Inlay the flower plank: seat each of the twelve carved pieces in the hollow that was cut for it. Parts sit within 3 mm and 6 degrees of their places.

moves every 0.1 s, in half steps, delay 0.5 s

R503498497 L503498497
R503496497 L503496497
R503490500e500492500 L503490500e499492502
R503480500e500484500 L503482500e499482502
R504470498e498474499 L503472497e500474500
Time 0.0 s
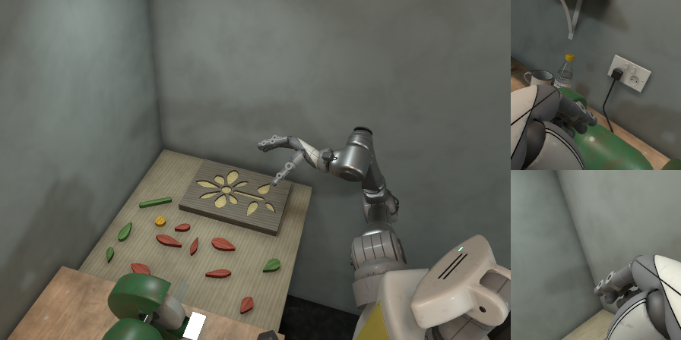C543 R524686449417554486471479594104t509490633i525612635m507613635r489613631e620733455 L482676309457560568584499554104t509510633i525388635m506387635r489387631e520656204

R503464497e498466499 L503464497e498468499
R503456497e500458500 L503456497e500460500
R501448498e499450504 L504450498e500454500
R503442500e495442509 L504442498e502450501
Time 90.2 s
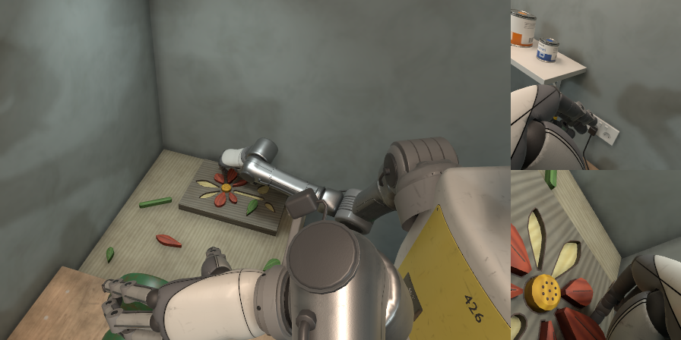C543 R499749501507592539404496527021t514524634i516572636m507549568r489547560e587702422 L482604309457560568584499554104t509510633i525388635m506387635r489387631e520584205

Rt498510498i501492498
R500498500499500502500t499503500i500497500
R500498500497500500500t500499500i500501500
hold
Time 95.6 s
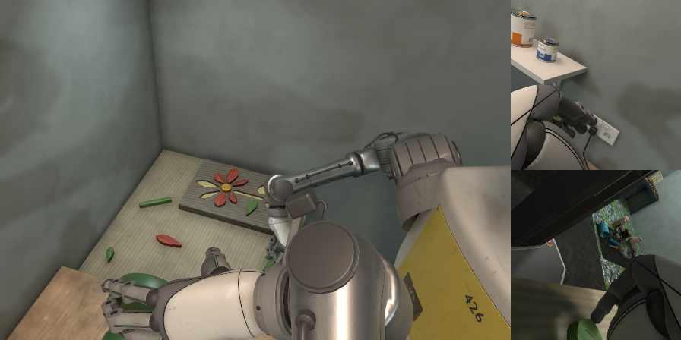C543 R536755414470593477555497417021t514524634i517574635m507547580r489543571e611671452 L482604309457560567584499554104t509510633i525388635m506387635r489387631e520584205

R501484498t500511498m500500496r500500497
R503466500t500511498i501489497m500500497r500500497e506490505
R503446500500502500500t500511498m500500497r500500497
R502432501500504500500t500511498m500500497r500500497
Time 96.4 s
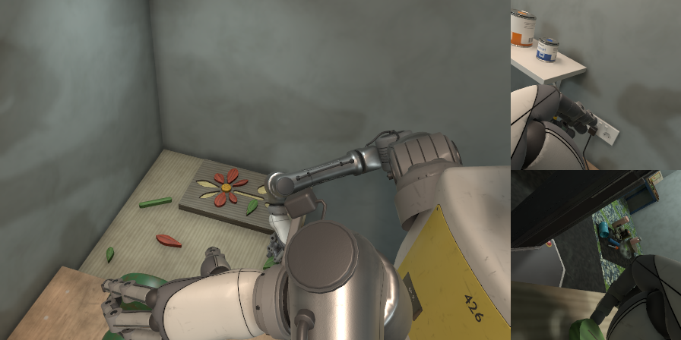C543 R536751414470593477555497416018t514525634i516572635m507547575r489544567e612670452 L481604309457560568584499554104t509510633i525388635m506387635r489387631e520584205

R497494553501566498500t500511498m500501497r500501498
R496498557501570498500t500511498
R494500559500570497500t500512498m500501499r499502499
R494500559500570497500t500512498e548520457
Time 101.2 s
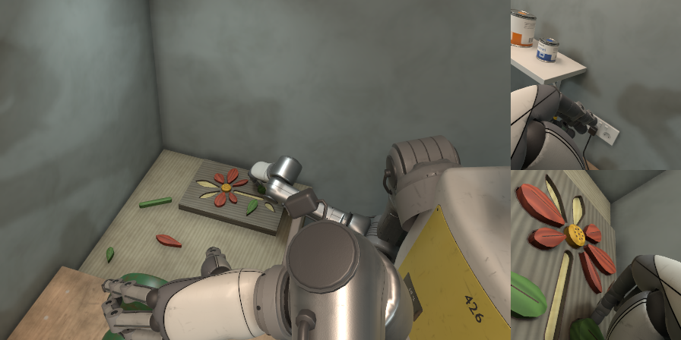C543 R526750487522593530421499561018t515526634i517572635m507548568r488547560e605707404 L482604309457560568584499554104t509510633i525388635m506387635r489387631e520584205

Ri500501500
Rt500499500i500501500
Rt499497500i500503500
Rt499495500i500507500m500499504r500499503
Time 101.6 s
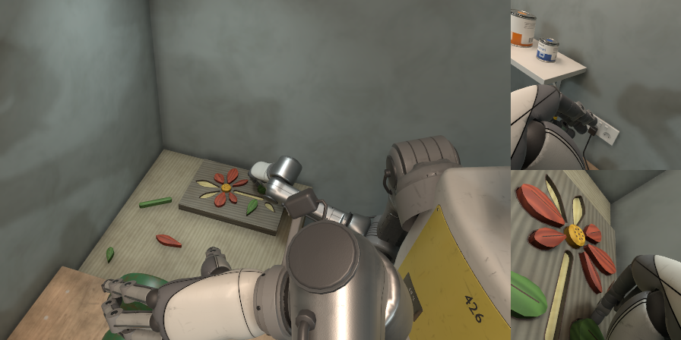C543 R526750487521593530421498561019t514525634i517572636m507548568r488547560e605707404 L482604309457560568584499554104t509510633i525388635m506387635r489387631e520584205

R503494500t500497500m500499507r501497507
R503484500t500499500i500503500m500498508r501497507
R503474497500498500500t500501500m499500507r500498507
R502460494m499500505
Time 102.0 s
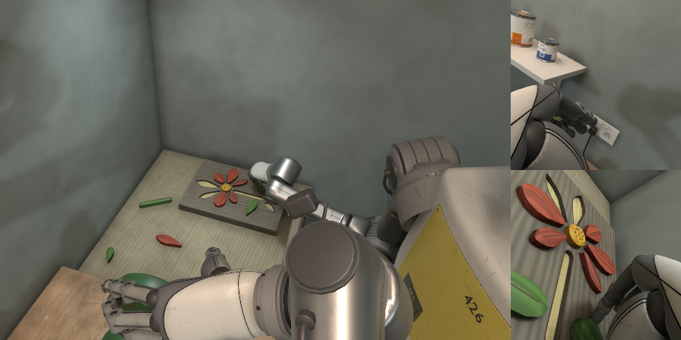C543 R526750487522592531421498561021t514524634i517574636m507548568r488547560e605707404 L482604309457560568584499554104t509510633i525388635m506387635r489387631e520584205

R499452489497494500500r500500503
R493454478495482503500e527484526
R487466463492468506500
R483480446488456505500m500501501
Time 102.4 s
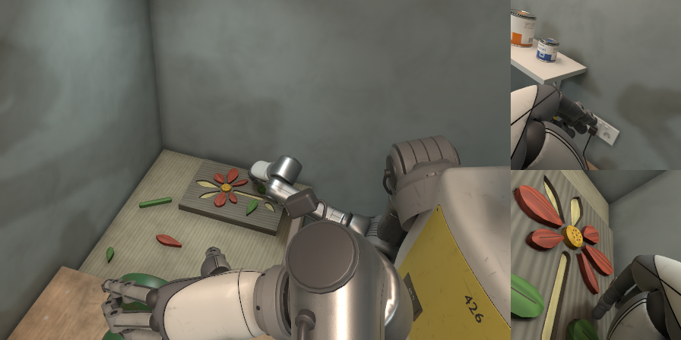C543 R526748487521592531420498561027t514520634i517580636m507546576r489544567e605707404 L482604309457560568584499554104t509510633i525388635m506387635r489387631e520584205

R476490432485446505500
R472496426482440506500
R470498424479438506500
R470498424479436503500
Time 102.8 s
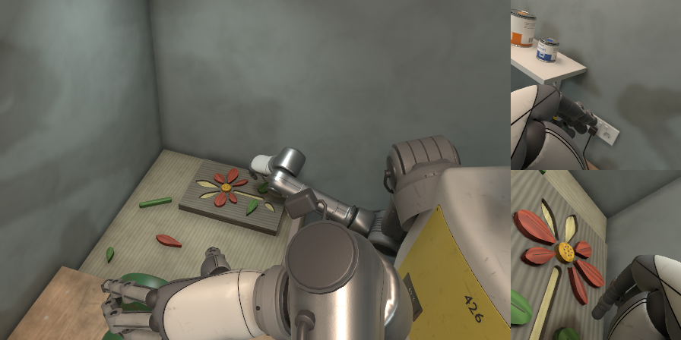C543 R525739484518593531415498553026t514521634i517580636m506546579r489544571e608705407 L481604309457560568584499554104t509510633i525388635m506387635r489387631e520584205

R470498424479436500500
R469498426479436497500e491446584
R467498424479438497500
R466498423478438495500
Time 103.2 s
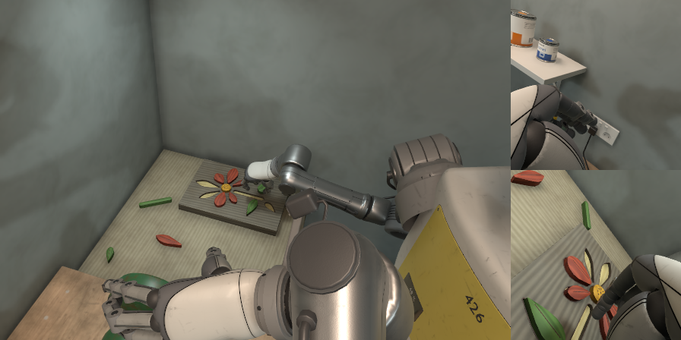C543 R520738472505596527403499523026t514521634i517580636m506547580r489544571e619699415 L482604309457560568584499554104t509510633i525388635m506387635r489387631e520584205

R466496423481436492500
R466496426482436490500
R465496425484438488500e403480548
R463496423485438487500e391490535
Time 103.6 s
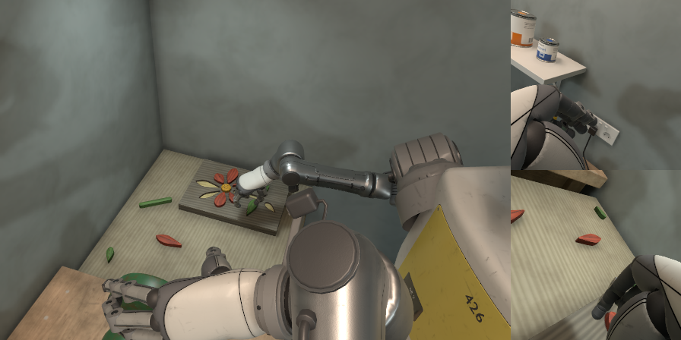C543 R512738454496599512404500473026t514521634i517580636m506547580r489544571e622687431 L482604309457560568584499554104t509510633i525388635m506387635r489387631e520584205

R463498421486436485500e378494525
R463502421489436482500e370498513
R463510423492438482500
R463518423493440481500
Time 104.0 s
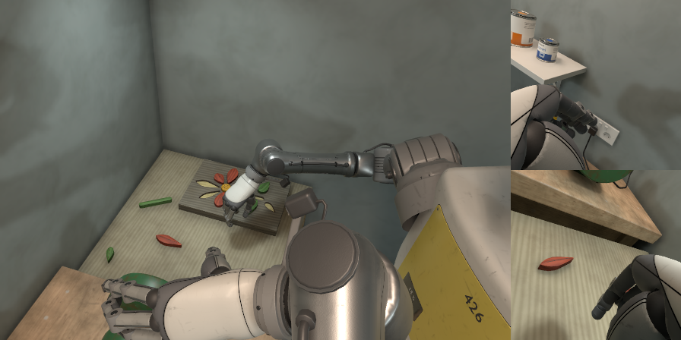C543 R505738438501600499425500434026t514521634i517580636m506547580r489544571e610679446 L482604309457560567584499554104t509510633i525388635m506387635r489387631e520584205

R465524425494442482500
R470528434497450485500
R479528448499460489500
R489522467501476493500
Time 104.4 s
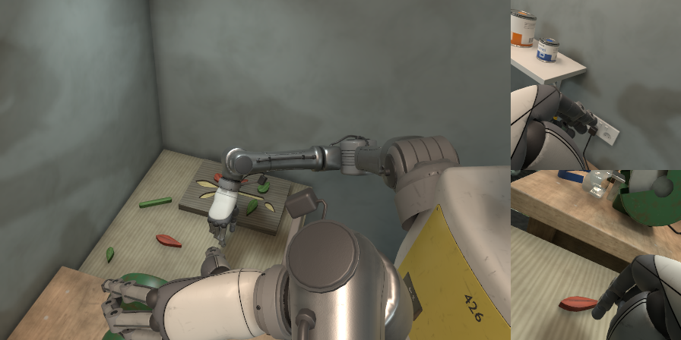C543 R498739422514599494462500408026t514521634i517580636m506547580r489544571e587677451 L482604309457560567584499554104t509510633i525388635m506387635r489387631e520584204

R496514483501488498500
R500506494
hold
R501498498500500500500
